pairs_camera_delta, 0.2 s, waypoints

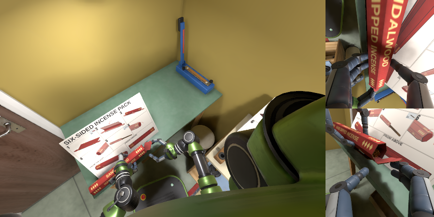R -62 234 789, -93 1 36, 7 -98 21, 49, tips 0 -34 145, 12 31 146, -12 33 147. L -179 279 736, -2 0 100, -61 -79 -1, 43, tips 0 30 145, 12 -30 147, -12 -31 147. Base. Head -20 57. Camera 1661, 1 -53 -85

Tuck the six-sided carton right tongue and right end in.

R: position x=-3 y=+2 z=-1 grip=+1 thumb thumb_x=+0 thumb_y=+0 thumb_z=+0 index index_x=+0 index_y=+1 index_z=+0 middle middle_x=+0 middle_y=+0 middle_z=+0 | L: position x=-1 y=+0 z=+0 rotation rx=+0.0 ry=-0.1 rz=+0.0 grip=-15 thumb thumb_x=+0 thumb_y=-9 thumb_z=-2 index index_x=+0 index_y=+8 index_z=-2 middle middle_x=+0 middle_y=+8 middle_z=-2 | base forward=+0 left=+0 turn_left=+0.0 | head pan=-0.1 tilt=+0.0
